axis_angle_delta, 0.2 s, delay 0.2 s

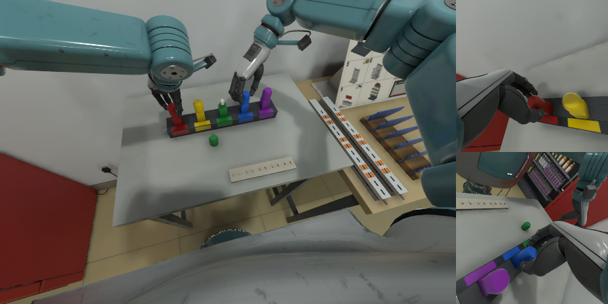R 553 -168 94, 0 0 -100, -39 92 0, 33, tips 15 23 124, 24 71 125, 7 71 125. L 553 59 96, 0 0 -100, -80 -60 0, 33, tips 15 -23 124, 24 -71 125, 7 -71 125. Base. Camera 186 -16 422, 48 -12 -87, -25 -97 0

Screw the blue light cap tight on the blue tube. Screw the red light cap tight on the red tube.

right position: 0.0 0.0 0.1; rotation: 0.00 -0.01 1.00 45.1; gripper: 3.3; thumb: 0.0 0.0 0.0; index: 0.0 0.0 0.0; middle: 0.0 0.0 0.0
left position: 0.0 -0.1 0.0; rotation: 0.01 0.00 1.00 46.7; gripper: 3.3; thumb: 0.0 0.0 0.0; index: 0.0 0.0 0.0; middle: 0.0 0.0 0.0
base: 0.0 0.0 0.0
